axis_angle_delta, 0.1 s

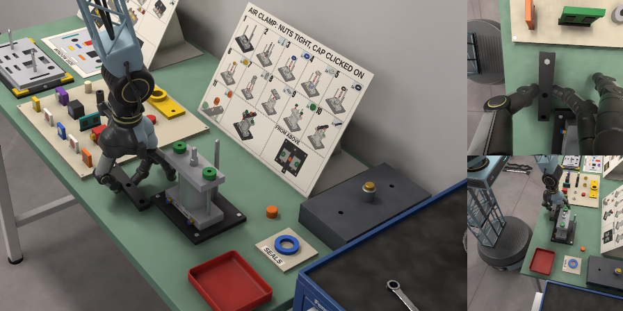R 542 -55 31, 1 14 -99, 100 0 1, 19, tips 0 -22 175, 30 95 176, 0 20 177, -30 95 176. Base. Camera -7 -1116 981, 50 63 -60, 80 -60 4

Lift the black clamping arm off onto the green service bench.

position: -0.1 0.1 -0.4; rotation: -0.18 -0.97 0.15 0.1; gripper: 0.5; thumb: 0.0 2.1 -0.9; middle: 0.0 -3.4 -1.7
base: 0.0 0.0 0.0
